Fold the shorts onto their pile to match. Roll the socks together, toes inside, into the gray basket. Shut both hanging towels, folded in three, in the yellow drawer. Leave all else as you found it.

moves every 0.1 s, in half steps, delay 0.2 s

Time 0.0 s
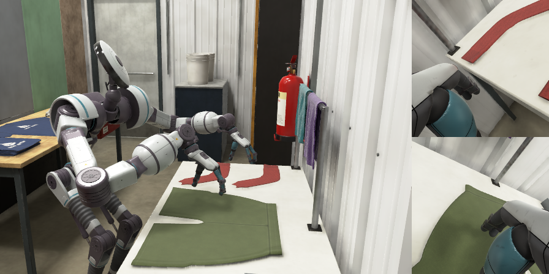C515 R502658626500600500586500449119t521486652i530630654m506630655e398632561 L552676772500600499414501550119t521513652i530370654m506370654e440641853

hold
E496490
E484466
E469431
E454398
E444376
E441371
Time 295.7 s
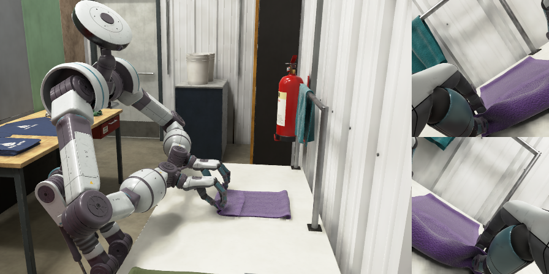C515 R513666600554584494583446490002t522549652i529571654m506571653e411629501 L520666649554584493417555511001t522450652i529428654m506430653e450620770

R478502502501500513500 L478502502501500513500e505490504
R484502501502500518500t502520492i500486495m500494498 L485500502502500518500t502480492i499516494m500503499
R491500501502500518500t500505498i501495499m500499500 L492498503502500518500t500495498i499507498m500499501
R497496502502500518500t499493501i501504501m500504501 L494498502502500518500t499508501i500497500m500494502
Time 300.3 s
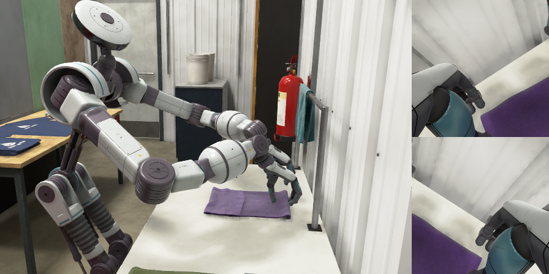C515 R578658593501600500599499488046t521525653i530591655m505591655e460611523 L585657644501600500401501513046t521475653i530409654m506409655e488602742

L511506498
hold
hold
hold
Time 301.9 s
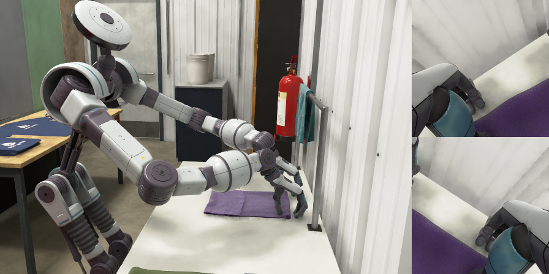C515 R583670593500600501599500488042t521526653i530589655m506589654e461615529 L592670642500600500401500513043t521474653i530409654m506410655e489607733

R496504500t500499500i500498500m500499500e498496494 L496502500t500497500
R494504499t500502500i500496500m500497500 L494502502t500497500i500504500m500505500
R494504499t500502501i500496501m500496501 L494502502t501497500i500504500m500505500
R493506500i500495500m500496500 L494504502t500497500m500505500
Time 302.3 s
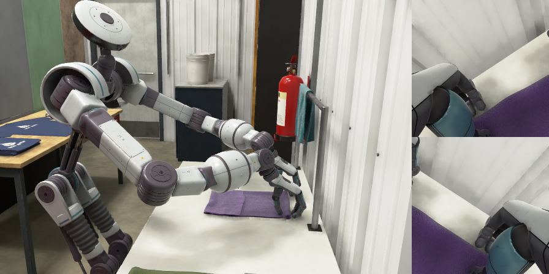C515 R582670593500600501599500488035t521531652i530586654m506587654e461615528 L591670642500600500401500513034t521469653i530413654m506414654e489607733

R493504500t500502501i500494500m500495500 L494502502i500504500m500504500
R493504500t500503501i500494500m500495500 L496502500t500498500i500504500m500504500e500496507
R494504502t500503500m500495500 L496502500t500498501m500504500
R494506502t500503500i500496500m500495500 L496502500i500504500m500504500
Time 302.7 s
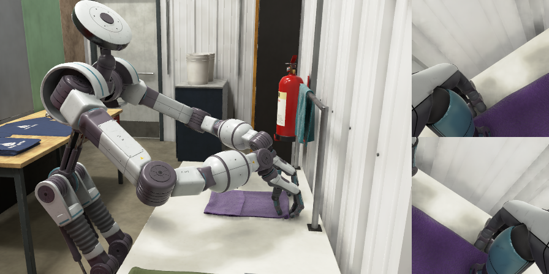C515 R581670593500600501599500488025t522536653i530580655m506582654e460615527 L590670642500600500401500513024t521464653i530419654m506421654e488608734

R494506502t500504500i500496500m500495500 L494502502t500498501m500504500
R494504502i500495499m500495500 L494504502t500497500i500504500m500505500
R494504502t500503501m500495500 L494504502t500496500i500504500
R496506500t500503500i500495500m500495500 L494504499t500496500i500504500m500505500
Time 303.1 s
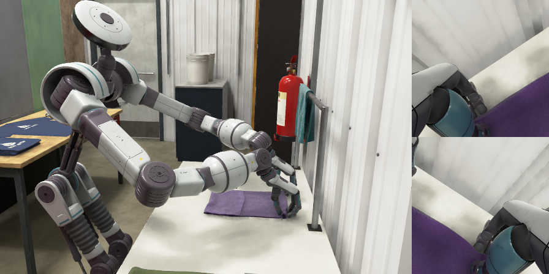C515 R580670593500600501599500488014t522541653i530575655m506575655e459615527 L588670642500600500401500513016t521460653i530423654m506425655e488607735

R494506502t500504500m500495500 L496502500t500496500i500505500m500506500
R494506502t500505500i500495500m500494500 L496502500t500496500i500505500m500506500
Ri500493499m500494499 Lt500496500i500506500m500507499
R497506499t499501500i500492499m500493499 L498504501t500495500i500507500m500507499
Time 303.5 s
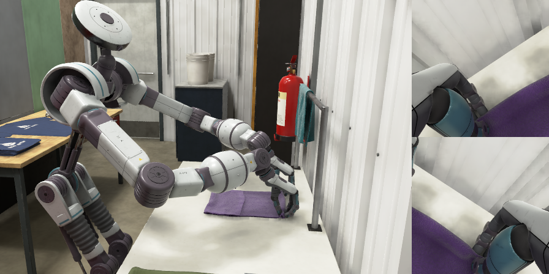C515 R579670593500600501599500488006t522545653i530571655m505570655e459616526 L587670642500600500401500513006t521456653i530427655m506431655e488607736

Rt500504498i499495498m501496498 Lt500499500i500507500m500507499
Rt501518494i499487495m501492496 Li500508499
Rt503531488i499480491m501489494 Lt500492498i499507498m501504498
Rt504538484i499476489m501487493 Lt502477493i499514494m501508496
